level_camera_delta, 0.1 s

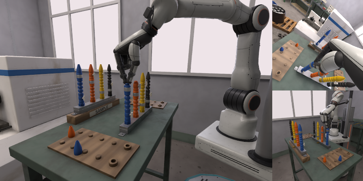R -37 62 539, -1 100 0, -90 -1 43, 0, tips 21 57 176, 24 72 178, 9 63 92, -14 59 82, -30 58 75. Base. Camera 1108, 0 20 98, 100 -1 0

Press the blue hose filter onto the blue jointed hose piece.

R502517500500500498500t502519493i503483493m500501497r500502497l500501498 B500500500
